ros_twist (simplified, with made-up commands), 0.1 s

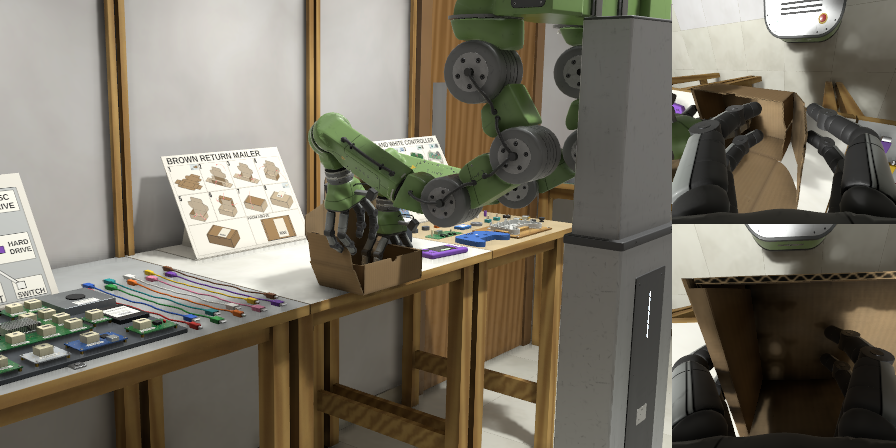R 484 -41 17, 0 0 -100, 0 100 0, 90, tips 18 -53 146, 18 53 147, -18 53 147, -18 -53 147. L 420 155 129, 0 -34 -94, 0 94 -34, 50, tips 19 33 146, 18 -33 147, -18 -33 146, -18 34 147. Base. Camera -755 1527 500, 66 -73 -18, -74 -67 0

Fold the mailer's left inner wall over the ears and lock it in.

right_twist: {linear: {x: 0.000, y: 0.000, z: 0.000}, angular: {x: 0.00, y: 0.00, z: 0.00}}
right_gripper: {position: 0.091}
right_thumb: {thumb_x: 0.000, thumb_y: 0.000, thumb_z: 0.000}
right_index: {index_x: 0.000, index_y: 0.000, index_z: 0.000}
right_middle: {middle_x: 0.000, middle_y: 0.000, middle_z: 0.000}
right_ring: {ring_x: 0.000, ring_y: 0.000, ring_z: 0.000}
left_twist: {linear: {x: 0.000, y: -0.112, z: 0.025}, angular: {x: 0.00, y: 0.00, z: 0.00}}
left_gripper: {position: 0.050}
left_thumb: {thumb_x: 0.000, thumb_y: 0.000, thumb_z: 0.000}
left_index: {index_x: 0.000, index_y: 0.000, index_z: 0.000}
left_middle: {middle_x: 0.000, middle_y: 0.000, middle_z: 0.000}
left_ring: {ring_x: 0.000, ring_y: 0.000, ring_z: 0.000}
cmd_vel: {linear: {x: 0.000, y: 0.000}, angular: {z: 0.00}}
